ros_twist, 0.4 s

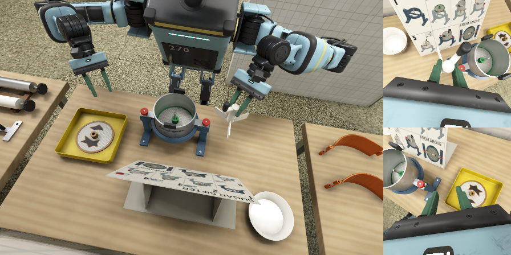R 473 -258 248, 48 38 -79, 62 -78 0, 43. L 485 209 281, 52 -31 -80, -52 -86 0, 25. Base. Camera 897 104 803, -52 -4 -85, -17 98 6

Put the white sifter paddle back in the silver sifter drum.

right_twist: {linear: {x: 0.000, y: 0.000, z: 0.000}, angular: {x: 0.00, y: 0.00, z: 0.00}}
right_gripper: {position: 0.043}
left_twist: {linear: {x: -0.029, y: -0.253, z: 0.063}, angular: {x: 0.00, y: -0.01, z: -0.61}}
left_gripper: {position: 0.017}
cmd_vel: {linear: {x: 0.000, y: 0.000}, angular: {z: 0.000}}
